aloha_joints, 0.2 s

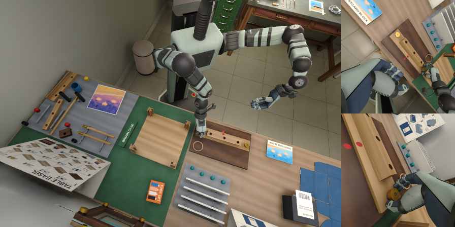R joints 134 2 36 124 47 16 33, 465 -113 43, -1 -1 -100, 97 -25 0, 33, tips 12 17 104, 20 62 105, 5 62 105, -8 34 55. L joints 129 50 64 94 55 -52 33, 474 141 244, -32 -91 -27, -39 -14 91, 20, tips 12 -23 105, 18 -55 105, 3 -55 105, -10 -56 102. Torso joints 648. Base. Camera 687 -414 962, -38 17 -91, 34 94 3
[2.260, 0.865, 1.114, 1.647, 0.967, -0.907, 0.571, 0.24, 0.012, -0.023, 0.105, 0.018, -0.055, 0.105, 0.003, -0.055, 0.105, -0.010, -0.056, 0.102, 2.344, 0.029, 0.629, 2.166, 0.818, 0.282, 0.573, 0.41, 0.012, 0.017, 0.104, 0.020, 0.062, 0.105, 0.005, 0.062, 0.105, -0.008, 0.034, 0.055, 0.648, 0.000, 0.000, 0.000]

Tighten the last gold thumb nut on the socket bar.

[2.260, 0.865, 1.114, 1.648, 0.968, -0.906, 0.571, 0.24, 0.012, -0.023, 0.105, 0.018, -0.056, 0.105, 0.003, -0.055, 0.105, -0.010, -0.056, 0.102, 2.355, 0.236, 0.548, 2.215, 0.536, 0.404, -0.024, 0.38, 0.012, 0.019, 0.104, 0.020, 0.060, 0.105, 0.005, 0.060, 0.105, -0.008, 0.034, 0.055, 0.648, 0.000, 0.000, 0.000]
